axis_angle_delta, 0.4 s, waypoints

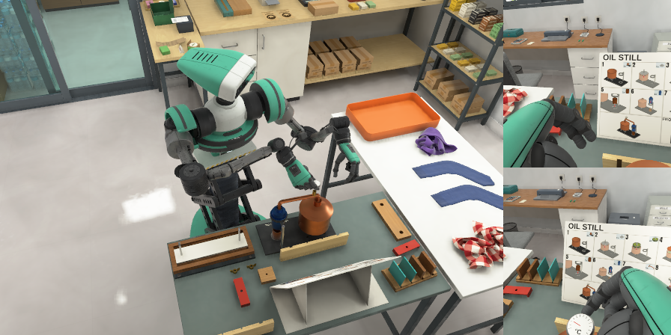R 490 158 314, 16 61 -77, 97 -26 -1, 18, tips 15 22 124, 15 66 126, 6 44 63, -10 42 56, -22 42 51. L 495 288 291, 23 -48 -85, -95 -29 -10, 38, tips 15 -20 125, 23 -73 126, 6 -73 126, -10 -40 66, -21 -39 60. Base. Camera 1293 -584 1466, -61 35 -71, 49 87 1

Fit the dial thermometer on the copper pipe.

right position: -0.1 0.0 -1.2; gripper: 0.2; thumb: 0.1 1.3 -0.3; index: 0.2 -1.3 -0.3; middle: 0.0 0.0 0.0; ring: 0.0 -0.1 0.0; little: 0.0 0.0 0.0
left position: 0.0 0.0 0.0; rotation: 0.17 0.98 0.01 0.1; gripper: 3.8; thumb: 0.0 0.0 0.0; index: 0.0 0.0 0.0; middle: 0.0 0.0 0.0; little: 0.0 0.0 0.0
base: 0.0 0.0 0.0
